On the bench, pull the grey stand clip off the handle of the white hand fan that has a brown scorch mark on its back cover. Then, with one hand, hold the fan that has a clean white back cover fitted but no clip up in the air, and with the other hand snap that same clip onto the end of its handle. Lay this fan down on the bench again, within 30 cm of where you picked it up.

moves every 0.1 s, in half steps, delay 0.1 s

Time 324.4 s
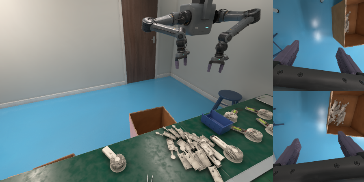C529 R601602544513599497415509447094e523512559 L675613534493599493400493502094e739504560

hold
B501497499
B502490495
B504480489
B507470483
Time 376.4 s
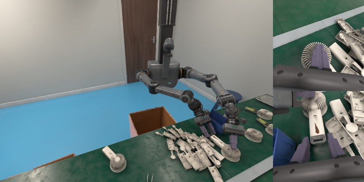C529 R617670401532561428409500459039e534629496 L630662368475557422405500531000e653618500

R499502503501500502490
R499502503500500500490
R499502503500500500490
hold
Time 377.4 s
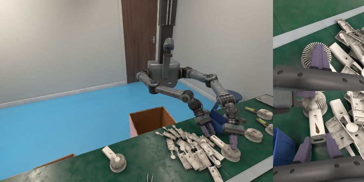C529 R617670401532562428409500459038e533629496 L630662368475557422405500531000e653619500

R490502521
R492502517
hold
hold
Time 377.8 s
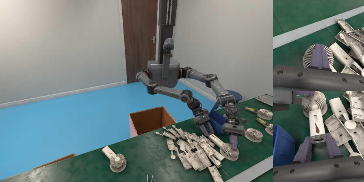C529 R616670402532562428409500459038e531629495 L630662368475557422405500531000e653619500

L493526514
L487530520
L487538523
L488544525
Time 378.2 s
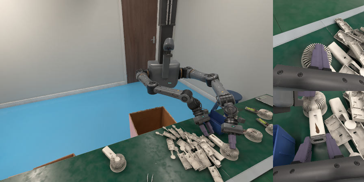C529 R616670402532562428409500459038e530629495 L629662370474556421405500531000e656617501

L489548524
L491552523
R498502511 L494554520
R494502513
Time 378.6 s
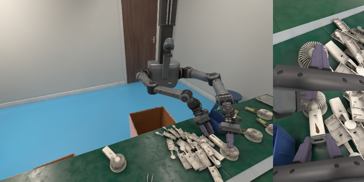C529 R616670402532562428409500459038e530629495 L627662371474555420405500531000e660617502

R494502516
R493502519
R493502522
R492502524
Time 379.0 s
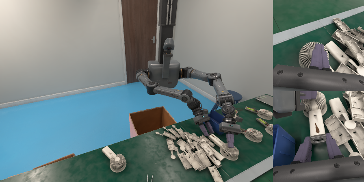C529 R616670403532561428409500459038e529630495 L628662371474555420405500531000e660617502

R492504524
R492504524
hold
hold
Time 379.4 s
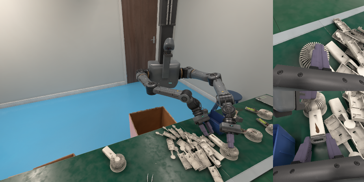C529 R615670403532561428409500459038e528630494 L628662371474555420405500531000e660617502

R494504523504500502500
hold
R494502523507500503500
hold
hold
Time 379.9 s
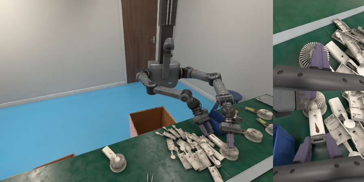C529 R615670403531563429409500460038e529629495 L628662371474555420405500531000e660617502

L494560523
L493566526
R494502523 L493574529
R492502524 L493580529
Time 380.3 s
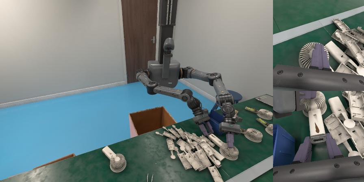C529 R615670403531563429408500460038e529629495 L627662371474554420405500531000e661617503

R492502527 L494586530
R491502530 L493590533
R490504533 L493592533
R489504534
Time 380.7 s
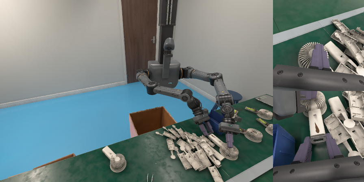C529 R615670403531563429409500460038e528630494 L627662371474552419405500531000e663617503

R489504534
R489504534 L495592532
R489504534
R491506530503498501490
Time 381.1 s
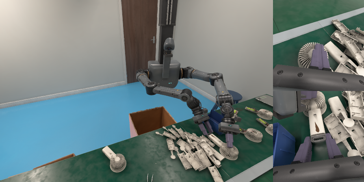C529 R614670405531563429409500459028e526629494 L627662372474551418405500531000e663617503

R495508518503500501472
hold
hold
hold
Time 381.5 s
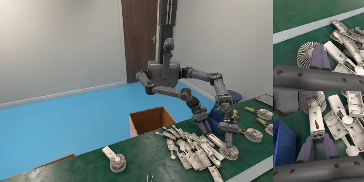C529 R614669406531563429409500459027e526629494 L626662372474551418405500531000e663617503

hold
L495510515501500502500
hold
R499506513 L497512509503500498500
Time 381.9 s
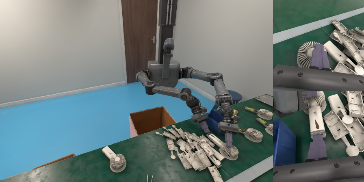C529 R613671408531564430409500459000e526629494 L626662373473549417405499531000e664618504

hold
hold
R500502500500500500540
R501504504500500500540
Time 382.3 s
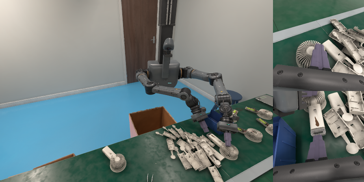C529 R613670408531564430409500459000e526629494 L625662373473551418405500531000e663617504

R501504504500500500540
R500502500500500500540
R498502501500500500530
hold
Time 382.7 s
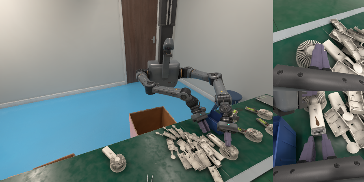C529 R614670408531564430409500459042e526629494 L626662374473551418405500531000e663617504

hold
R500502500
R501502497 L502512503
R502504492496498498500 L505518504
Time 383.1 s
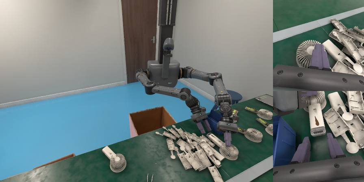C529 R613670408531564430409500459043e526629494 L626662374473551418405500531000e664617504

R502506484493496497500 L506526506
R502508482 L508536512
R506508484 L507546514
R509506492 L506558520
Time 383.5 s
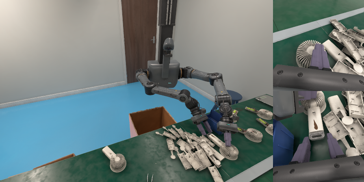C529 R614671404533561428409500458043e527630494 L626662374473549417405500531000e665618504

R503508493 L504566524
L503574527
R501510497500504500460 L502578528
R501512497500504500460
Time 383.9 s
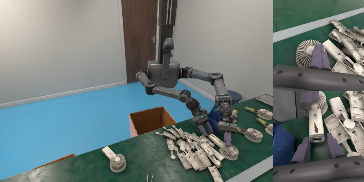C529 R615670403535562429410500456043e527630494 L626662374473549417405500531000e666618505

R500512500499504498460
R499514498498506501460
R493514497498506501500 L504578528
hold
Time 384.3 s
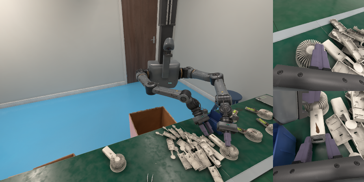C529 R616670403535562429410501456035e527630494 L626662374472549417405500532000e666618505

hold
hold
R495512503
R494512509
R494512516498508501500
